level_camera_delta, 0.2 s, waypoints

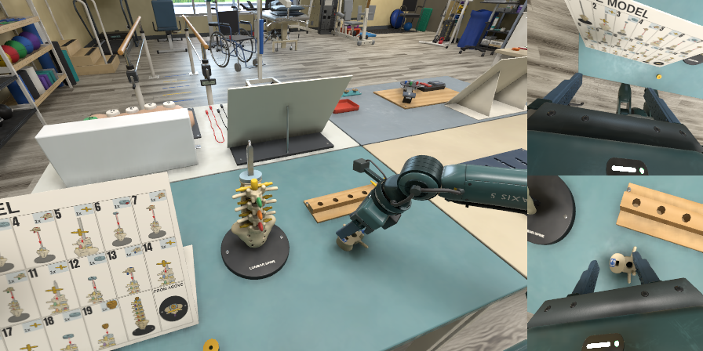R 203 452 390, -31 91 28, 66 -1 76, 60. L -387 145 136, 0 100 0, 95 0 31, 110. Base. Head -18 38. Camera 525, 0 62 79, 100 0 0

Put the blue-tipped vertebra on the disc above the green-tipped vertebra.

R499504499499463500500 L500500500 B500500500
